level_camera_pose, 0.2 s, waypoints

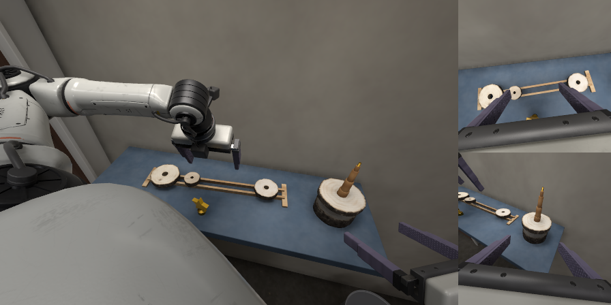R 329 418 217, -15 53 83, 98 0 18, 128. L -46 388 422, 9 91 41, 98 -1 -19, 128. Base. Head 49 40. Camera 516, 0 64 77, 100 0 0
R582605304485553583598500518128 L489597355509591541598499481128 B500500500 E500500

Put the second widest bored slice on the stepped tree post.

R582605304485553583598500517128 L475598359503591542600500492128
